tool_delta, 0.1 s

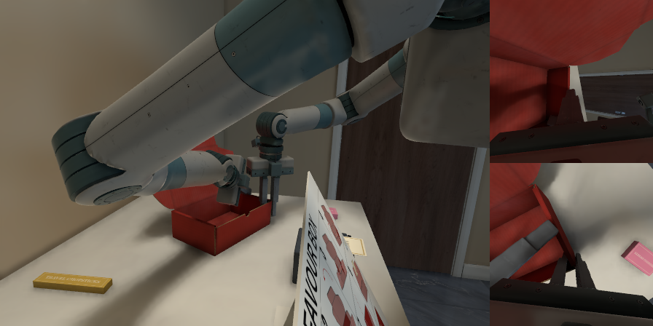R 75 352 860, -1 100 0, 95 1 32, 19. L 11 302 902, 30 49 82, 16 -87 46, 0. Base. Camera 393, 0 23 97, 100 -2 0

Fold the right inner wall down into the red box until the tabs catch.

R500500500500499500496 L510508463504501501500
